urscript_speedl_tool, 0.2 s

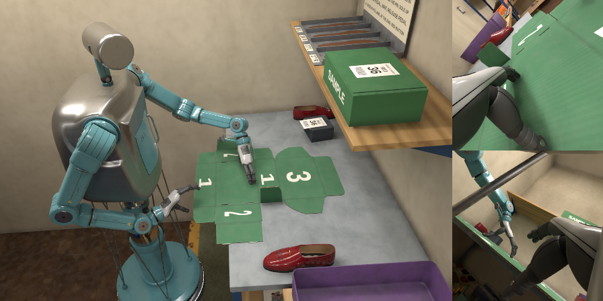R -228 1024 1062, 73 51 45, 44 -86 26, 96, tips 15 -12 123, 21 104 125, 4 106 126. L 2 1055 1237, 1 100 -2, -27 2 96, 96, tips 16 37 105, 21 -130 107, 5 -132 107. Base. Camera 1901, -5 60 80, 100 8 0

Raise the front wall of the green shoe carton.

speedl(in_tool([0.027, 0.026, 0.092, -0.42, 0.04, -0.09]), a=5) # right
rq_move(0) # right
set_thumb([0.000, 0.000, 0.000]) # right
set_index([0.000, 0.000, 0.000]) # right
set_middle([0.000, 0.000, 0.000]) # right
speedl(in_tool([0.002, -0.001, 0.021, 0.00, 0.00, 0.00]), a=5) # left
rq_move(0) # left
set_thumb([0.000, 0.000, 0.000]) # left
set_index([0.000, 0.000, 0.000]) # left
set_middle([0.000, 0.000, 0.000]) # left
set_base([0.000, 0.000, 0.00])
